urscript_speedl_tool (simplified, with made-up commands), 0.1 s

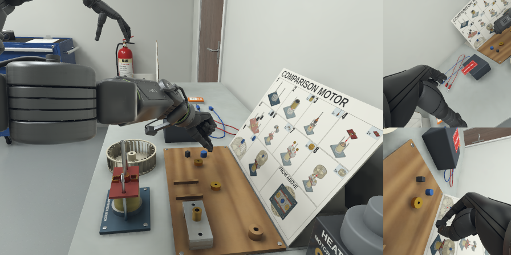R 59 329 644, 60 79 -13, 22 0 98, 2, tips 13 27 104, 14 47 106, 5 37 55, -8 33 50, -18 33 45. L -262 97 952, 0 100 0, -99 0 -16, 81, tips 13 10 103, 18 -89 104, 3 -90 105, -11 -90 102, -24 -88 86. Base. Camera 1266, 1 40 92, 100 -4 0

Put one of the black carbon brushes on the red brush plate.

right: speedl(in_tool([0.012, -0.127, -0.177, -0.12, -0.01, -0.12]), a=5)
right: rq_move(255)
right: set_thumb([0.000, 0.000, 0.000])
right: set_index([0.000, 0.000, 0.000])
right: set_middle([0.000, 0.000, 0.000])
right: set_ring([0.000, 0.000, 0.000])
right: set_little([0.000, 0.000, 0.000])
left: speedl(in_tool([0.000, 0.000, 0.000, 0.00, 0.00, 0.00]), a=5)
left: rq_move(0)
left: set_thumb([0.000, 0.000, 0.000])
left: set_index([0.000, 0.000, 0.000])
left: set_middle([0.000, 0.000, 0.000])
left: set_ring([0.000, 0.000, 0.000])
left: set_little([0.000, 0.000, 0.000])
set_base([0.000, 0.000, 0.00])
